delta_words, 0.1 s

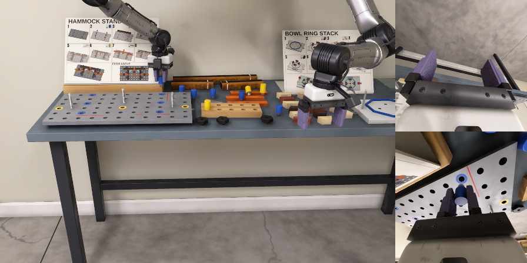R -156 487 1531, 0 100 0, 98 0 -22, 24. L 334 414 918, 0 100 0, -98 0 -20, 94. Base. Camera 593, 0 44 90, 100 0 0

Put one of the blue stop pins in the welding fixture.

R right 1 down 7 close 24 L right 0 B500500500
